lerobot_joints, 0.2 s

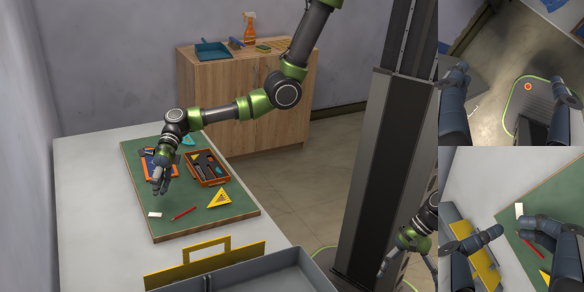R joints 37 13 68 73 -67 80, 594 -415 853, 48 19 -86, -68 -54 -50, 20, tips 0 -19 129, 12 18 130, -12 18 131. L joints 0 -40 89 53 -30 49, 210 213 688, 40 27 -88, 24 -95 -19, 126, tips 0 75 145, 12 -74 147, -12 -74 147. Torso joints 719. Camera 1112 374 1555, -61 -62 -50, -71 70 0
{"right_j1.pos": 37.3, "right_j2.pos": 12.7, "right_j3.pos": 67.9, "right_j4.pos": 72.5, "right_j5.pos": -67.0, "right_j6.pos": 79.6, "right_grip.pos": 16, "right_thumb_x.pos": 0.0, "right_thumb_y.pos": -19.3, "right_thumb_z.pos": 129.4, "right_index_x.pos": 11.5, "right_index_y.pos": 18.0, "right_index_z.pos": 130.4, "right_middle_x.pos": -11.5, "right_middle_y.pos": 18.0, "right_middle_z.pos": 130.8, "left_j1.pos": -0.2, "left_j2.pos": -39.8, "left_j3.pos": 89.0, "left_j4.pos": 53.3, "left_j5.pos": -30.2, "left_j6.pos": 49.3, "left_grip.pos": 100, "left_thumb_x.pos": 0.0, "left_thumb_y.pos": 75.2, "left_thumb_z.pos": 145.4, "left_index_x.pos": 11.5, "left_index_y.pos": -74.1, "left_index_z.pos": 146.5, "left_middle_x.pos": -11.5, "left_middle_y.pos": -74.1, "left_middle_z.pos": 146.5, "t1.pos": 719.1}

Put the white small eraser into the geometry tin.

{"right_j1.pos": 30.3, "right_j2.pos": 20.2, "right_j3.pos": 62.1, "right_j4.pos": 51.0, "right_j5.pos": -66.6, "right_j6.pos": 94.7, "right_grip.pos": 16, "right_thumb_x.pos": 0.0, "right_thumb_y.pos": -19.3, "right_thumb_z.pos": 129.3, "right_index_x.pos": 11.5, "right_index_y.pos": 18.1, "right_index_z.pos": 130.2, "right_middle_x.pos": -11.5, "right_middle_y.pos": 18.6, "right_middle_z.pos": 130.2, "left_j1.pos": -0.3, "left_j2.pos": -39.8, "left_j3.pos": 89.0, "left_j4.pos": 53.3, "left_j5.pos": -30.2, "left_j6.pos": 49.4, "left_grip.pos": 100, "left_thumb_x.pos": 0.0, "left_thumb_y.pos": 75.2, "left_thumb_z.pos": 145.4, "left_index_x.pos": 11.5, "left_index_y.pos": -74.1, "left_index_z.pos": 146.5, "left_middle_x.pos": -11.5, "left_middle_y.pos": -74.1, "left_middle_z.pos": 146.5, "t1.pos": 719.1}
